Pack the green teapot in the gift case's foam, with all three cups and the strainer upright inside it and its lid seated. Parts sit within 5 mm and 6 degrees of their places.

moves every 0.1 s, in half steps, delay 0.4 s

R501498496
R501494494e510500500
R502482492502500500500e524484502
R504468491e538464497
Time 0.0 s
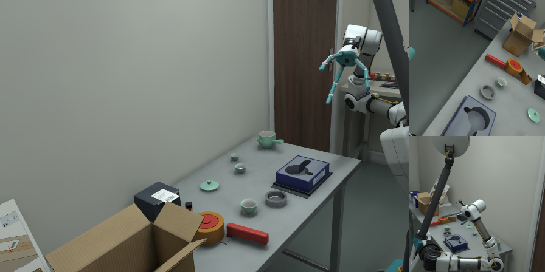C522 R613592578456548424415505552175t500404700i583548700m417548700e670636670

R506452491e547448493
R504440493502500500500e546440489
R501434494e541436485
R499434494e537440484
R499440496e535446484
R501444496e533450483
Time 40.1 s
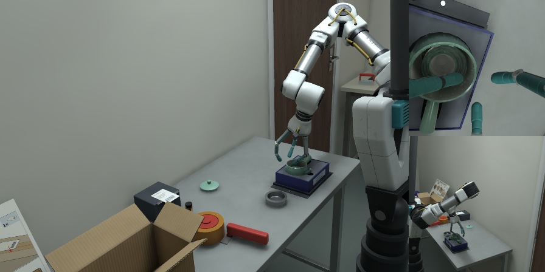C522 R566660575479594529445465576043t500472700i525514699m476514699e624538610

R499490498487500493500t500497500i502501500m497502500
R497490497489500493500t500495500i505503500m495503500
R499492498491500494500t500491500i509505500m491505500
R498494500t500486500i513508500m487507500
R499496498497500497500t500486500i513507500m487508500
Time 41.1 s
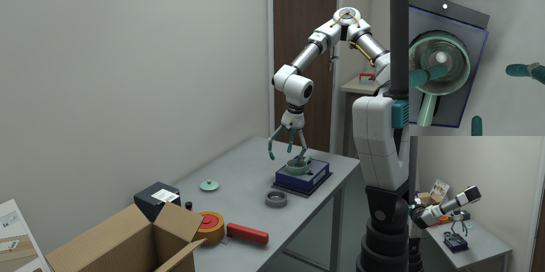C522 R566658576488598517443479579091t500448700i545526699m455526699e630543616

R501526494
R502534490
R503532488
R505520487
R506510485
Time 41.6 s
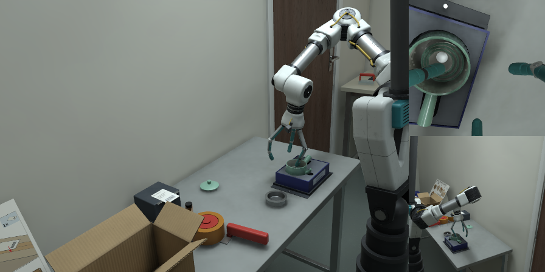C522 R566659576488598517443479579095t500446700i547527699m453527699e630543616

R505502487
hold
R498494500
R494486507
R491474512
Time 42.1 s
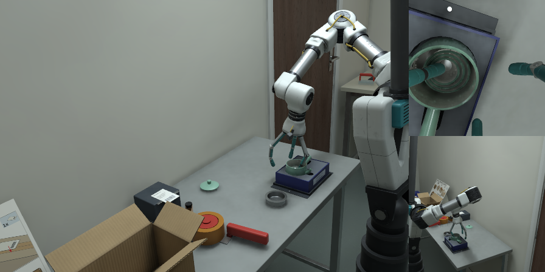C522 R567664574488598517443479579095t500446700i547527699m453527699e626545616

R491460512
R492462506
hold
R498490500
hold
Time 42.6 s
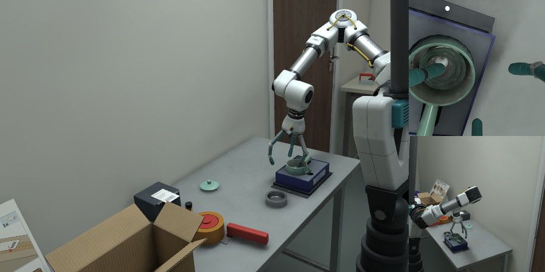C522 R566662575488598517443479579095t500446700i547527699m453527699e627544616

hold
R501494496502500500500m500499500
R502474492505500503500t500501500i498499500m502499500e511478490
R503454486508500510500t500506500i492495500m508495500e523462483
R501442471506502526500t500502500i498499500m502499500
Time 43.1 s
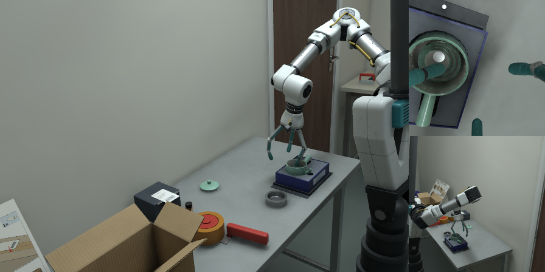C522 R565658576488598517443479579095t500446700i547527699m453527699e630543616

R497446454502504544500t500504500i495497500m505497500
R491462436494504558500t500499500i502501500m498501500
R484478422486506565500
R472496403478508556500t500499500
R460510387471510542500
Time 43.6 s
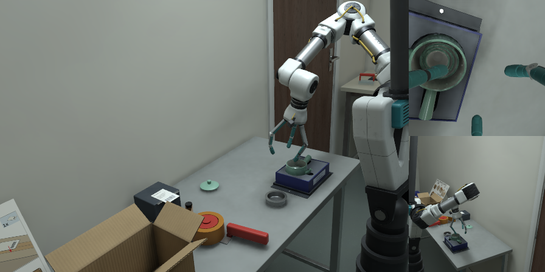C522 R565651574479596520446471579086t500450700i542524700m458524699e633538614

R451528383469512517500
R449542389471512493500e380542479
R454556410478510466500e386540468
R461564431484508447500e397544466
R465568448489506436500e402562472
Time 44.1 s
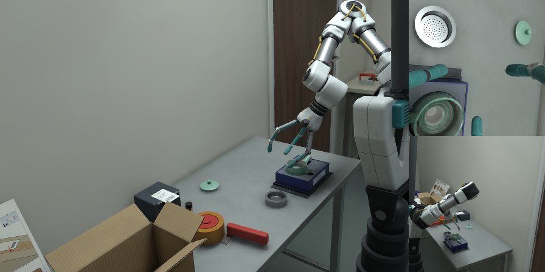C522 R557647554444582511464464586088t500449700i543525699m457525699e631536612

R469566459492504432500
R473558467492502440500
R480546472495502452500
R490528481497500470500
hold
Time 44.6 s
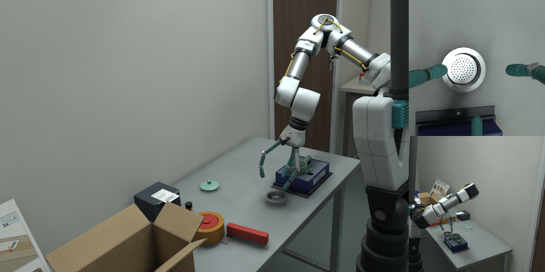C522 R550660538468595503464485592088t500449700i543525699m457525699e605546605

hold
hold
hold
hold
hold
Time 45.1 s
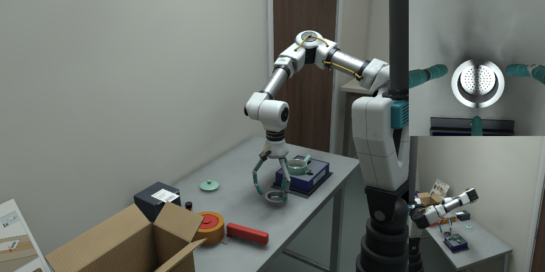C522 R548669533501600500463500593088t500449700i543525699m457525699e591559600

R498512500
R498526501
R498536501
R498534500
R500522498
R500512498
R500502498
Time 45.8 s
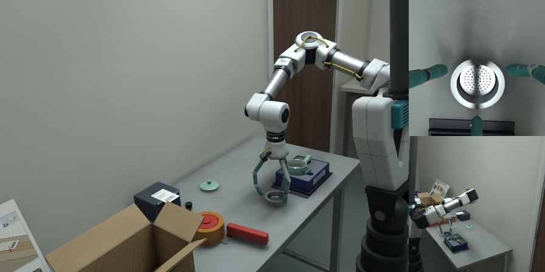C522 R548671534500600500463500593088t500449700i543525699m457525699e591560601

Rt500503500i498499500m502499500
Rt500505500i496498500m504497500
Rt500505500
Rt500505500i496498500m504498500
Rt500505500i496497500m504498500
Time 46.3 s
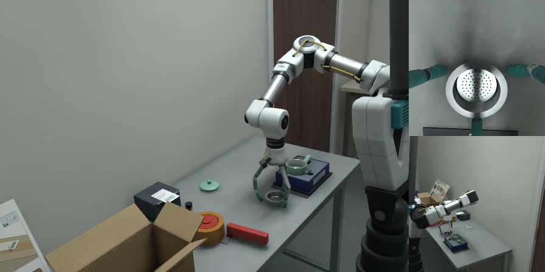C522 R548676534500600500463500593088t500449700i543525699m457525699e590563601

Rt500505500i496497500m504498500
Rt500505500i496497500m504498500
Rt500505500i496498500m504498500
Rt500505500i495498500m504498500
Rt500505500i495498500m504497500
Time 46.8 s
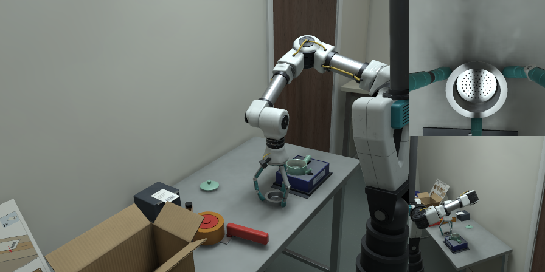C522 R548676534500600500463500593075t500457700i538522700m462522699e590563601

Rt500501500i499500500m501500500
Rt500504499i495497499m506497499
Rt500508498i489493498m511494498
Rt500512497i485491496m515491496
Rt500510498i485492497m515492497
